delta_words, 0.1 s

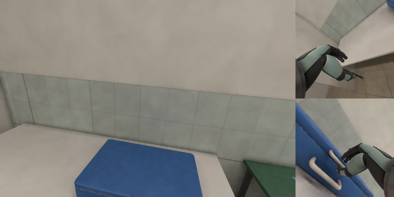R -36 560 339, 25 71 65, 15 -70 70, 26, tips 13 20 104, 18 59 106, 3 59 105. L -613 349 67, -9 98 15, 34 17 -93, 44, tips 12 -11 104, 18 -67 105, 3 -68 105. Base. Head -40 14. Camera 668, 2 31 95, 100 -6 0

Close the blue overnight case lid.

R left 3 up 10 near 7 open 1t500498500i500501500m500501500 L right 0 open 1t500500500i500500500m500500500 B500500500 E501500
